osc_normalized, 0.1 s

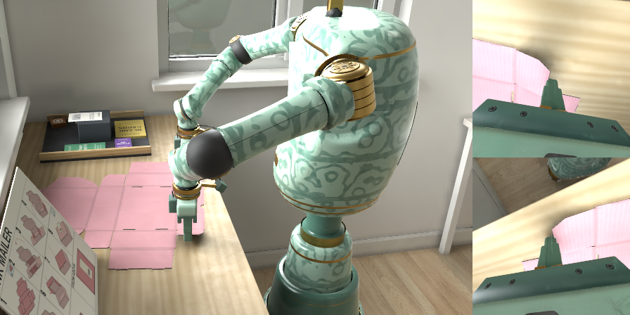R 391 -264 16, -1 -1 -100, -5 100 -1, 0. L 372 133 38, -1 1 -100, -5 100 1, 0. Base. Camera 298 1285 839, -3 -89 -45, -100 2 4

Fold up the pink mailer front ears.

[0.000, 0.000, 0.000, 0.000, 0.000, 0.000, 1.00, 0.003, -0.062, 0.038, -0.042, 0.001, 0.003, 1.00, 0.000, 0.000, 0.000]
